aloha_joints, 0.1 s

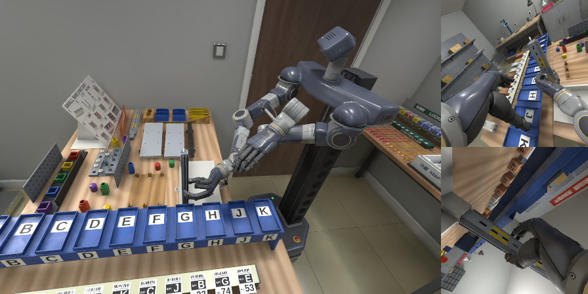R joints -18 65 -75 43 -44 -31 17, 697 210 992, 99 -12 1, 12 99 -2, 35, tips 16 21 124, 24 71 125, 6 71 126, -10 40 57, -19 35 59. L joints -39 70 42 117 -53 -97 -24, 500 257 1130, 28 7 -96, -87 -40 -28, 96, tips 15 12 123, 21 -106 124, 4 -106 125, -13 -107 122, -28 -104 102. Torso joints 562. Base. Camera 786 741 1610, -28 -74 -61, -95 28 10
[-0.673, 1.214, 0.731, 2.045, -0.933, -1.699, -0.422, 1.00, 0.015, 0.012, 0.123, 0.021, -0.106, 0.124, 0.004, -0.106, 0.125, -0.013, -0.107, 0.122, -0.028, -0.104, 0.102, -0.316, 1.126, -1.317, 0.745, -0.767, -0.537, 0.305, 0.37, 0.016, 0.021, 0.124, 0.024, 0.071, 0.125, 0.006, 0.071, 0.126, -0.010, 0.040, 0.057, -0.019, 0.035, 0.059, 0.562, 0.000, 0.000, 0.000]

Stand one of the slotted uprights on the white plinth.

[-0.673, 1.214, 0.731, 2.044, -0.933, -1.699, -0.422, 1.00, 0.015, 0.012, 0.123, 0.021, -0.106, 0.124, 0.004, -0.106, 0.125, -0.013, -0.107, 0.122, -0.028, -0.104, 0.102, -0.317, 1.126, -1.317, 0.741, -0.768, -0.535, 0.307, 0.36, 0.016, 0.020, 0.124, 0.024, 0.072, 0.125, 0.006, 0.072, 0.126, -0.010, 0.040, 0.057, -0.018, 0.035, 0.059, 0.562, 0.000, 0.000, 0.000]
